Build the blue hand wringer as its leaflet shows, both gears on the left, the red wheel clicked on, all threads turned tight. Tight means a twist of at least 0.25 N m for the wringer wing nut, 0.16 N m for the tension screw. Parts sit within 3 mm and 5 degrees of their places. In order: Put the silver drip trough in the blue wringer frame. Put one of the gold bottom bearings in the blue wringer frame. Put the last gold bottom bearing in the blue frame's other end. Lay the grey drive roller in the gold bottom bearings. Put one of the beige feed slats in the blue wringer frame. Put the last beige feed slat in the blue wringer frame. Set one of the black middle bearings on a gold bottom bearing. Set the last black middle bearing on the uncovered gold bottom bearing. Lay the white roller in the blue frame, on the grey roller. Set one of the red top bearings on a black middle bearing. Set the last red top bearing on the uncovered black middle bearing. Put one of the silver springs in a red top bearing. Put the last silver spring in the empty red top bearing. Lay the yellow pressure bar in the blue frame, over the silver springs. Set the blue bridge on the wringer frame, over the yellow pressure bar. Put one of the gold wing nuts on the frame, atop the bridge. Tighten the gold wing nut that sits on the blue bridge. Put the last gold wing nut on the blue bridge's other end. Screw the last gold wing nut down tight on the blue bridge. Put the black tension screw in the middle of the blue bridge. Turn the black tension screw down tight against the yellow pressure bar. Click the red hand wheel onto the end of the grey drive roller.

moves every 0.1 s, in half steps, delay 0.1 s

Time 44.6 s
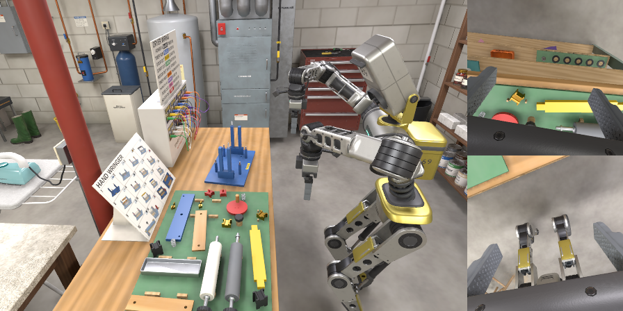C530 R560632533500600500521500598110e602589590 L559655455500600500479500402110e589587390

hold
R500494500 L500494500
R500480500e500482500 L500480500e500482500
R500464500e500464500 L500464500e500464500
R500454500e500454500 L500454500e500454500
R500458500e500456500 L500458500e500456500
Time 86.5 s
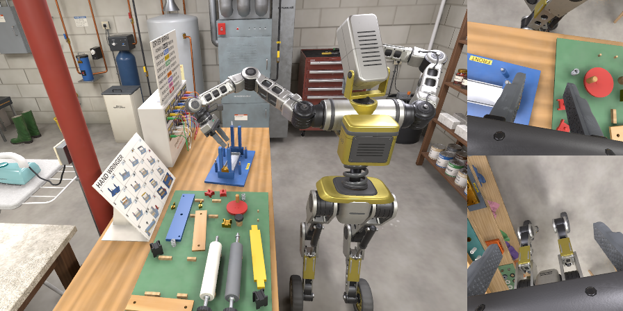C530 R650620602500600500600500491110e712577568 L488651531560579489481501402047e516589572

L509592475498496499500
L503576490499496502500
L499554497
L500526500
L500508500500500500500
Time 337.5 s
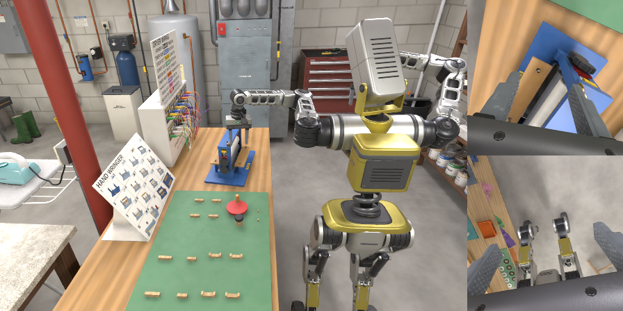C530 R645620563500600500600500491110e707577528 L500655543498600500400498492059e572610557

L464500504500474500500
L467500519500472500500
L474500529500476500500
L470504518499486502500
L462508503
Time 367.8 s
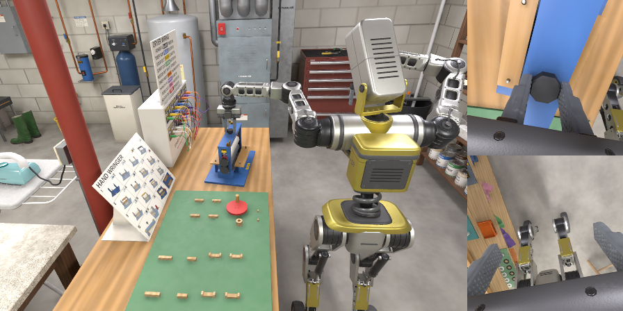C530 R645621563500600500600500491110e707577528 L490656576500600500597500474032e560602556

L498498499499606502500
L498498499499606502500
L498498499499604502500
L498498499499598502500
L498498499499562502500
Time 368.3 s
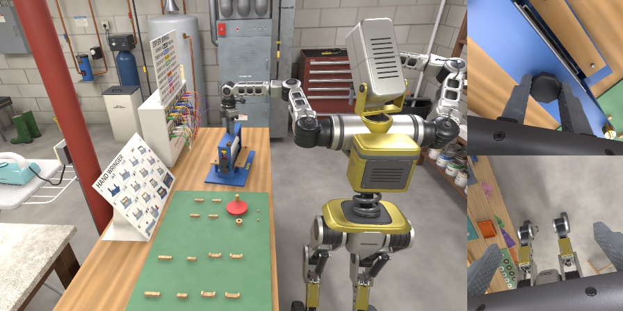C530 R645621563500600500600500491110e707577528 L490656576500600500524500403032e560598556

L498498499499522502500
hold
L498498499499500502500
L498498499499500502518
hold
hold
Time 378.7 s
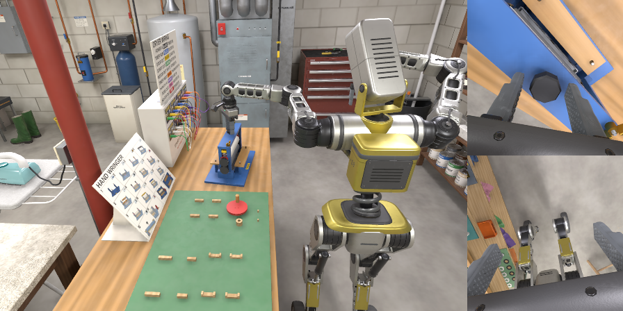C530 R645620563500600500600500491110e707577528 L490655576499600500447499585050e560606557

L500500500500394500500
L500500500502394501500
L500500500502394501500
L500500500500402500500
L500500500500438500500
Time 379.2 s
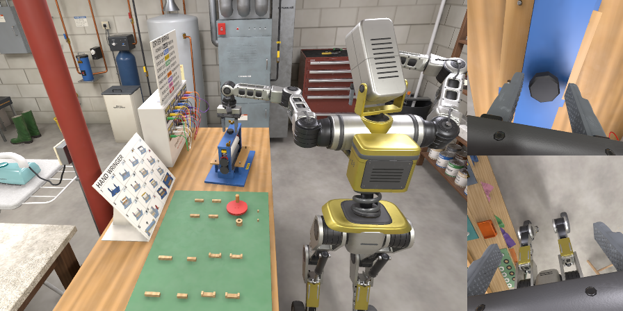C530 R645620563500600500600500491110e707577528 L490655576499600500401499513050e560607557

hold
hold
L500500500500500500477
hold
hold
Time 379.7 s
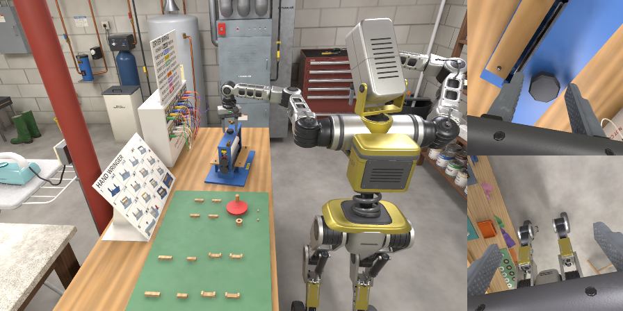C530 R645620563500600500600500491110e707577528 L490655576499600500401499485050e560608557

hold
L500500500500508500500
L500500500500544500492
L500500500500582500500
L500500500498602499500
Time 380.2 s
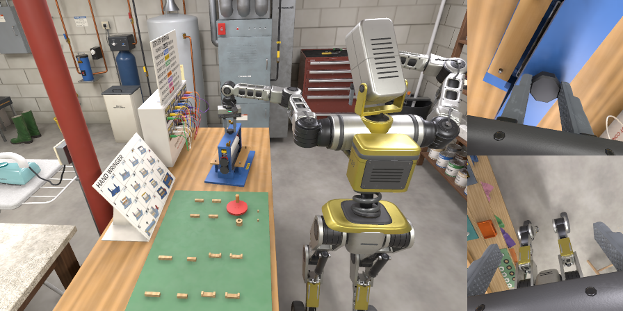C530 R645621563500600500600500491110e707577528 L490655576499600500400499498032e560607557

L500500500498606499500
L500500500498604499500
L500500500498604499500
L500500500498606499500
L500500500498606499500
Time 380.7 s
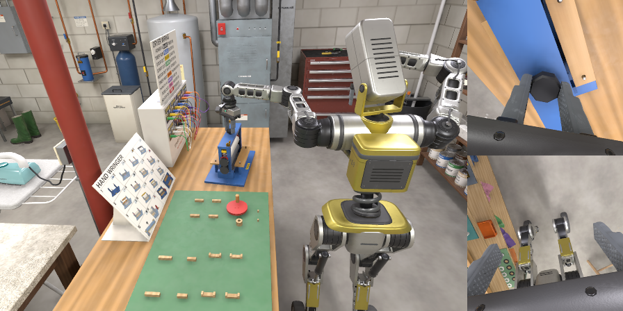C530 R645620563500600500600500491110e707577528 L490655576499600500441499581032e560606557

L501500498498604499500
L501500498497604501500
L501500498497606501500
L501500498496606500500
L501500498496604500500
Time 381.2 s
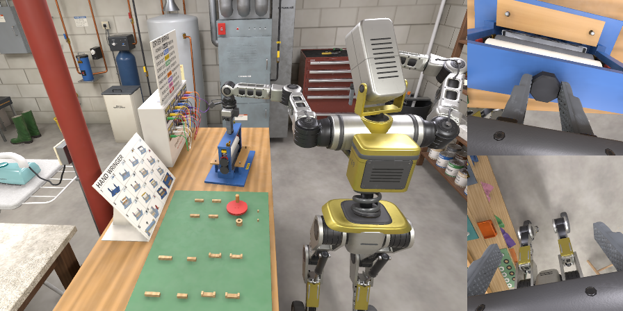C530 R645621563500600500600500491110e707577528 L490656576499600501535499594032e560605557

L501500498496604500500
L499500497497606501500
L499498497497606501500
L499498497497604501500
L499498497497604501500
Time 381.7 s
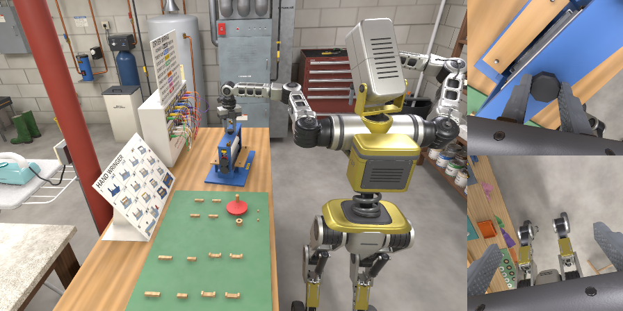C530 R645621563500600500600500491110e707577528 L490656577500600501599500514032e560602557

L499498497497604501500
L499498497497602501500
L499498497497590501500
L499498497499574502500
L499498497499558502500
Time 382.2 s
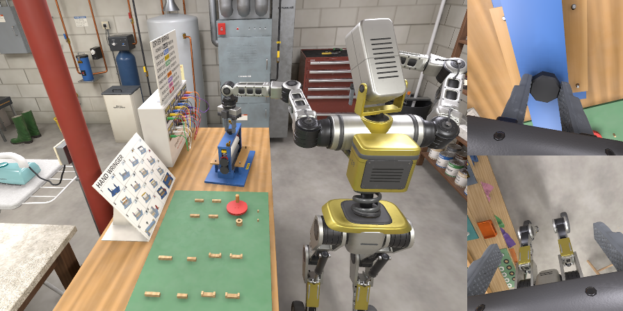C530 R645621563500600500600500491110e707577528 L491656577500600500573500432032e560600556

L497498496499546502500
L499498497499526502500
hold
L500498500
hold
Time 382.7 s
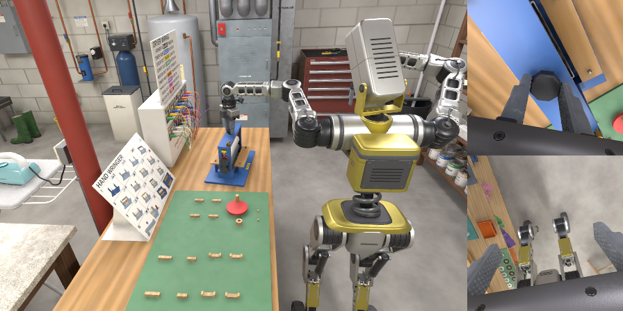C530 R645621563500600500600500491110e707577528 L490656576499600500555501416033e560599556

L500498500500506500511
hold
hold
hold
L500498500
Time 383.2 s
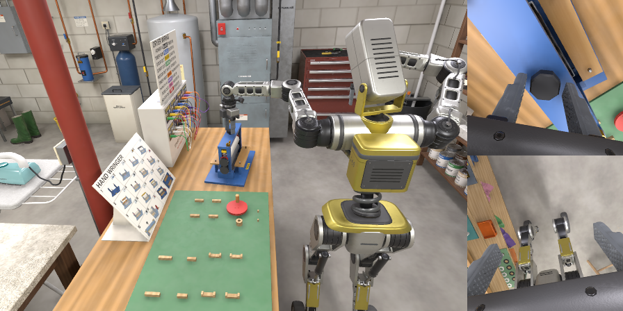C530 R645620563500600500600500491110e707577528 L490655576499600500553500415044e560599556

L500484500499498502500
L498468499499492502500
L500460496499484502500
L498462490498474504500
L501468480497468505500
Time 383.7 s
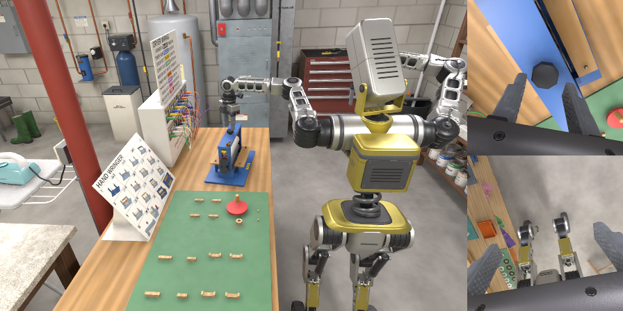C530 R645620563500600500600500491110e707577528 L490648575498600499562501422044e561596555

L502472470495464506540
L502480462495462506540
L501488460495462504540
L502494458494462503526
L503496459492462503500
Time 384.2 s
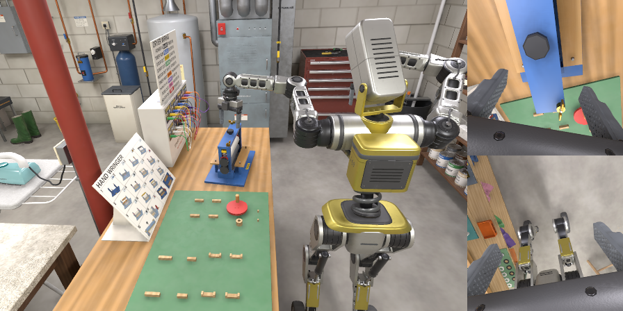C530 R645620563500600500600500491110e707577528 L490643565494600493585501448110e564596555

L503500461492462503500
L503502461494462503500
L503504461494462503500
L504506462492462503500
L503508463493462501500
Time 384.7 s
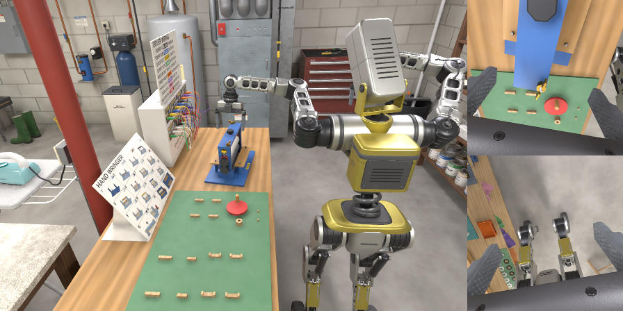C530 R645620563500600500600500491110e707577528 L491643556495599485597501478110e565598556

L503510463493462501500
L503512463493462501500
L503512463492462498500
L504512466492462498500
L505514469492462498500
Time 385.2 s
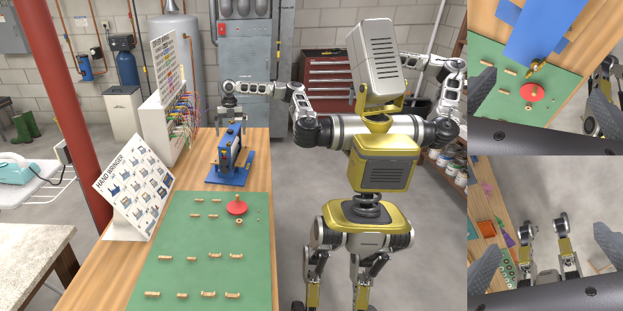C530 R645620563500600500600500491110e707577528 L492646546502598478599501513110e563602557

L505514469494462499500
L505514469494462499500
L505514469493462496500e483488498
L505516469493462496500e481482497
L504516471495462497500
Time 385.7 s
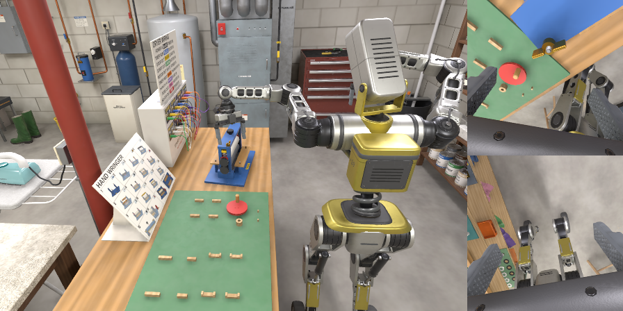C530 R645620563500600500600500491110e707577528 L493650538513596474588501548110e559604557

L506516471496462495500
L506516471494462495500e475490496
L505516473494462495500e476482494
L505514473496462495500
L504514475496466495500e473494495
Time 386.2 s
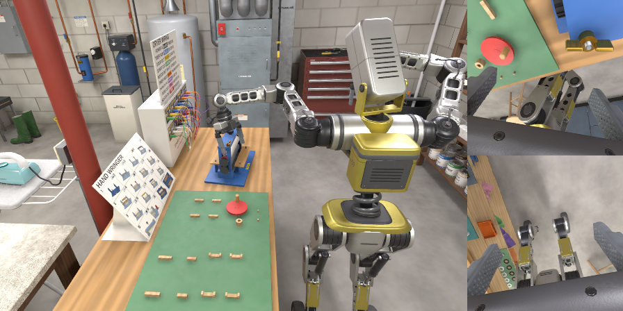C530 R645621563500600500600500491110e707577528 L495655529527593477562501578110e551602556

L503510486497478496500e482490495
hold
hold
hold
L501506489499486497500
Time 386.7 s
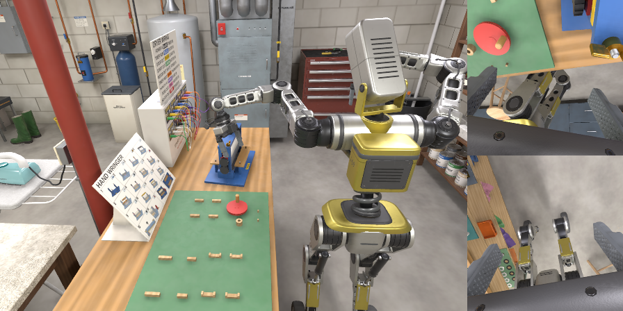C530 R645621563500600500600500491110e707577528 L496656527531593479554501584110e549600555

L505514478498468495500e472492492
L505518473497462494500e465484489
L504518475497462494500e465488489
L506518476499462493500
L506518476499462493500e463490485
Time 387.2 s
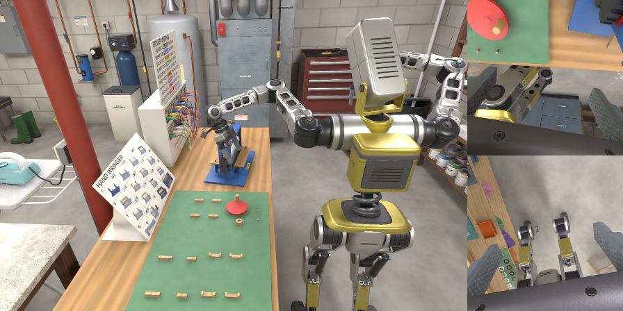C530 R645620563500600500600500491110e707577528 L497660522541591488528501596110e542598553

L503518477499462493500e462482482
L502518479499462493500e462488482
L503518477499462493500
L503518477501462494500
L503518477501462494500
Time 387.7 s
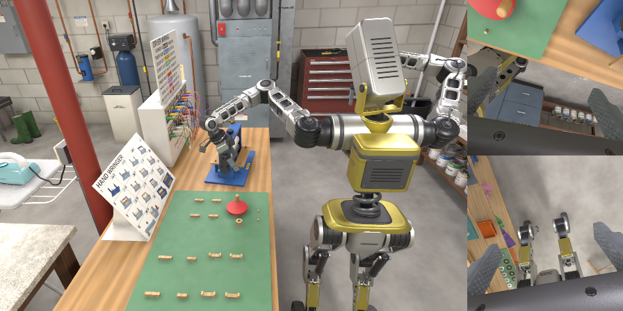C530 R645621563500600500600500491110e707577528 L498665515549587504492500600110e532596549

L502518479502462492500
L500518478502462492500e458496473
L500518478503462495500e457480466
L503518477503462495500e460486468
L501520476503462495500e460498468
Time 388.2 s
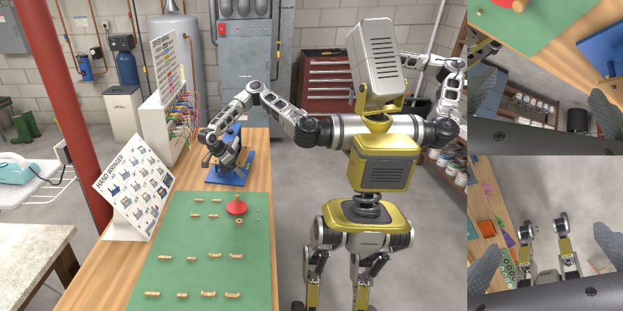C530 R645620563500600500600500491110e707577528 L498670509549583526454500589110e519595541

L499520477505464494500e459506467
L499518477505464494500
L500518475505462496500
L500520475505462496500
L500520475505462496500
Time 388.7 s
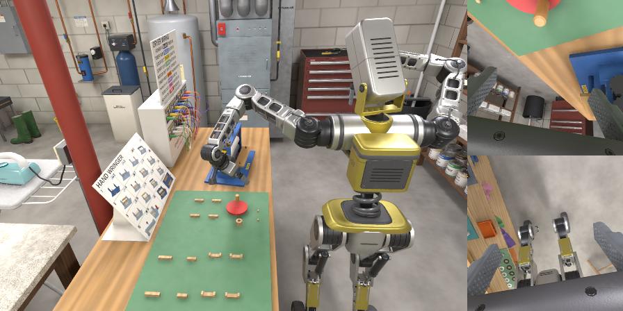C530 R645620563500600500600500491110e707577528 L498675503542580544428499570110e510597533

L498520474506462497500
L498520474506462497500
L496522473506462497500
L497522471506462497500
L496522469508462497500
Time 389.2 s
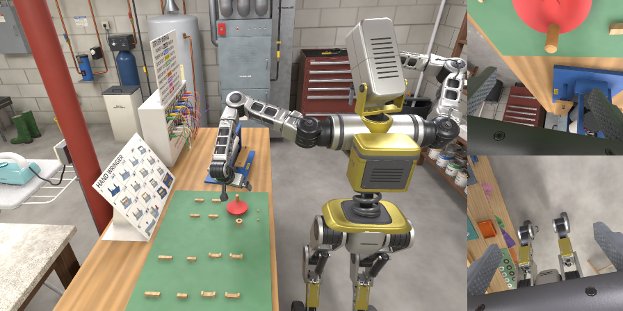C530 R645621563500600500600500491110e707577528 L497682495524575562407499536110e498601519

L496522469507464499500
L497520471505466498500
L498516478505474498500
L498512486503482499500
L497506492502490501500
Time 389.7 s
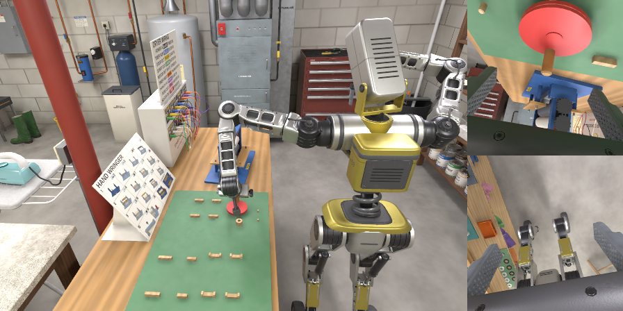C530 R645620563500600500600500491110e707577528 L496686488506571570400499510110e492605508

hold
hold
L500500500
L500502500
L500516500498502499500
L500532500
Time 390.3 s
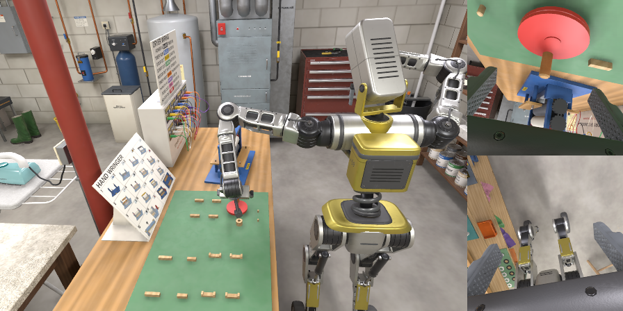C530 R645621563500600500600500491110e707577528 L496688487505571570400499509110e492606507

L500542500499502497500
L498544499
L500546500500500500500
L500544500
L500536500
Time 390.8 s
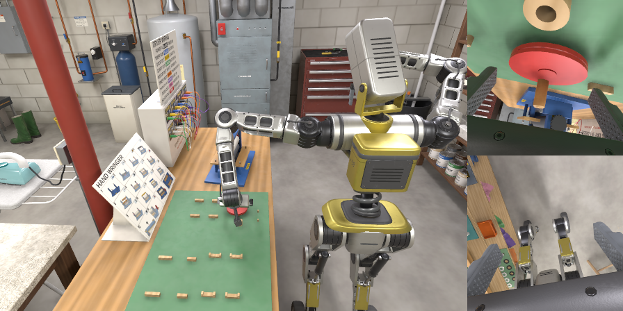C530 R645620563500600500600500491110e707577528 L496699488507571570400500509110e490609501

L500526500
hold
L500504500
hold
hold
L500498500500500500468
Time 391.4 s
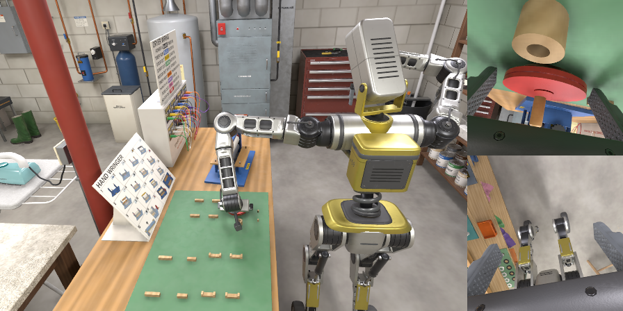C530 R645621563500600500600500491110e707577528 L496703488507571570400500509110e489611498

hold
hold
hold
L500498500
L500486500
L500470500
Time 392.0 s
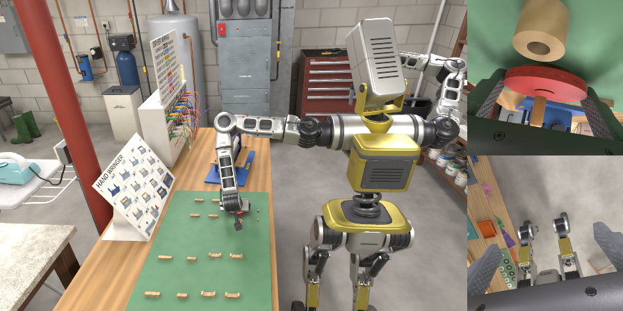C530 R645620563500600500600500491110e707577528 L496703488507571570400500509089e489611498

L502450505495502502500
L506434514488502501500
L512428533479504501500
L518430552474504502500e570444620
L521436563471506503500e596444631
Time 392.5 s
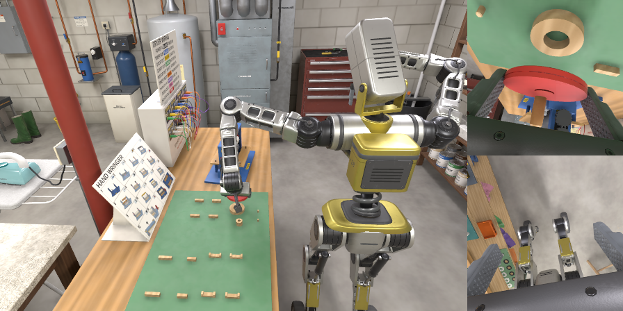C530 R645620562500600500600500491110e707577528 L498685494507581559401500512089e500599521

L523440568469506504500
L524442571469506504500
L524442571469506504500
L521442572468508506500
L521442572468508506500
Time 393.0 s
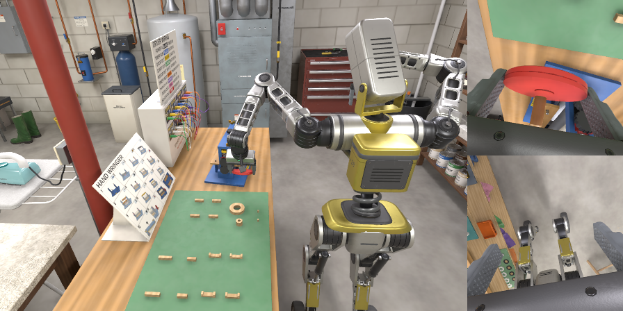C530 R645620563500600500600500491110e707577528 L504669513505595531401500517089e540588549

L523444573469506507500
L521444572471506508500
L520444569473506504500
L519448564476504503500
L513460548482502504500
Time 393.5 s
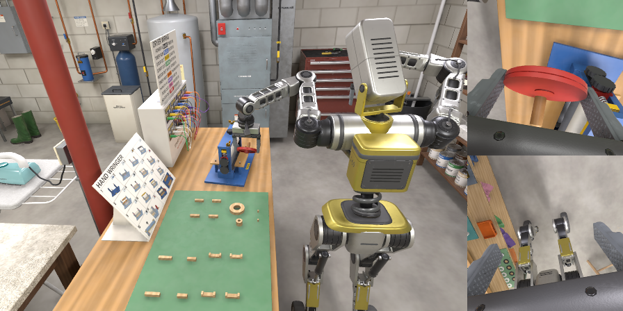C530 R645620563500600500600500491110e707577528 L510654532501600505403500522089e577591552

L510474532489502503500
L504488518
L501496507
hold
hold
hold
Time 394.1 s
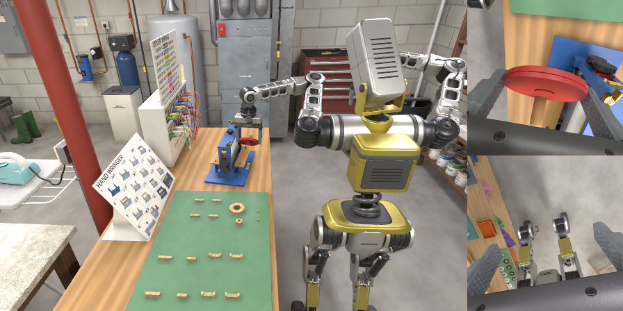C530 R645620563500600500600500491110e707577528 L512651536500600500403500523089e582592551

B507500500
B519500500
B533500500
B544500500
B553500500
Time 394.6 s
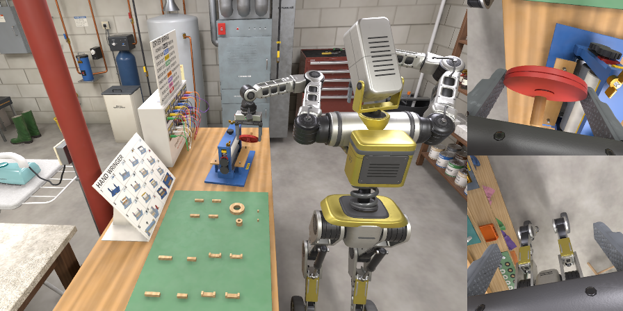C530 R646620575500600500600500491110e708577541 L513651548500600500403500523089e583592564

B559500500
B562500500
B562500501
B559500501
B552500500
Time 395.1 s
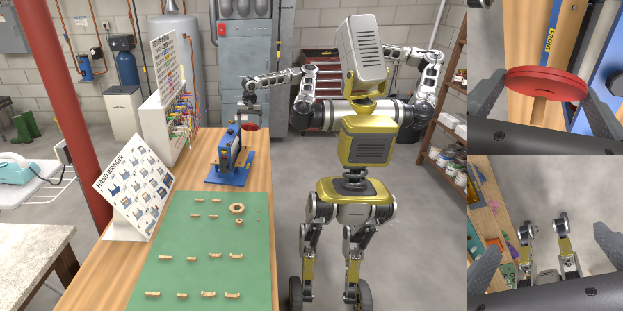C530 R649621608500600500600500491110e711577574 L515651581500600500403500523089e586592596

B543500500
B532500500
B519500500
hold
hold
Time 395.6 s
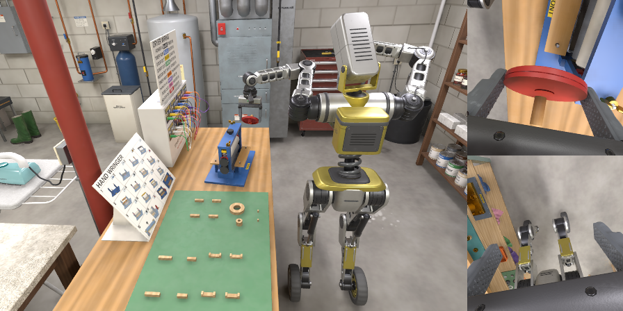C530 R650621623500600500600500491110e712577588 L517651596500600499403500523089e587592611

hold
hold
hold
hold
hold
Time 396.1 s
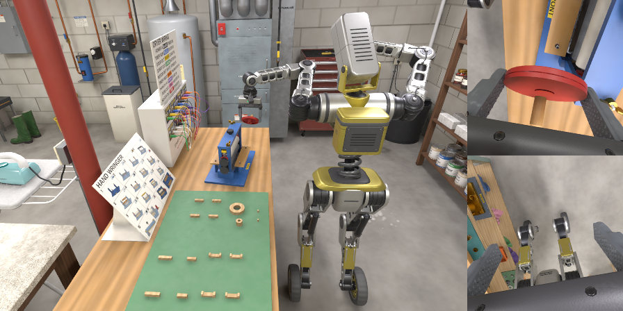C530 R650621622500600500600500491110e712577588 L517651595500600500403500523089e587592611

L494486511493500501500
L486476522485500503500
L474492545477500506500
L463516562469500507500
L459534569464500508500
